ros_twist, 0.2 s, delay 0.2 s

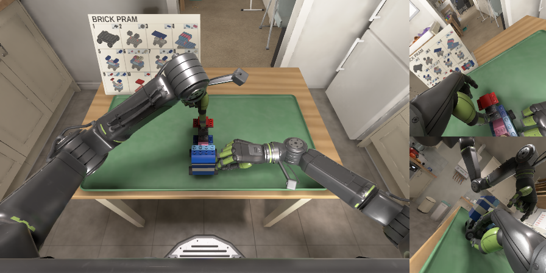R 369 -55 34, -1 70 -71, -1 71 70, 12, tips 15 33 125, 24 60 126, 6 60 126, -10 40 66, -21 39 59. L 473 8 171, -6 -8 -99, -99 -8 7, 47, tips 16 -4 125, 15 -89 126, 6 -43 74, -10 -40 66, -21 -39 60. Base. Head 0 55. Camera 94 -1 594, 57 0 -82, 0 -100 0

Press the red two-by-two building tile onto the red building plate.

right_twist: {linear: {x: 0.001, y: 0.002, z: 0.000}, angular: {x: 0.00, y: 0.00, z: 0.00}}
right_gripper: {position: 0.000}
right_thumb: {thumb_x: 0.000, thumb_y: 0.000, thumb_z: 0.000}
right_index: {index_x: 0.000, index_y: 0.000, index_z: 0.000}
right_middle: {middle_x: 0.000, middle_y: 0.000, middle_z: 0.000}
right_ring: {ring_x: 0.000, ring_y: 0.000, ring_z: 0.000}
right_little: {little_x: 0.000, little_y: 0.000, little_z: 0.000}
left_twist: {linear: {x: 0.011, y: 0.064, z: 0.000}, angular: {x: -0.70, y: 0.91, z: 0.86}}
left_gripper: {position: 0.032}
left_thumb: {thumb_x: 0.000, thumb_y: 0.007, thumb_z: 0.000}
left_index: {index_x: 0.000, index_y: -0.001, index_z: 0.000}
left_middle: {middle_x: 0.000, middle_y: 0.000, middle_z: 0.004}
left_ring: {ring_x: 0.000, ring_y: 0.000, ring_z: 0.008}
left_little: {little_x: -0.001, little_y: 0.000, little_z: -0.005}
cmd_vel: {linear: {x: 0.000, y: 0.000}, angular: {z: 0.00}}
head: {pan: 0.00, tilt: 0.00}
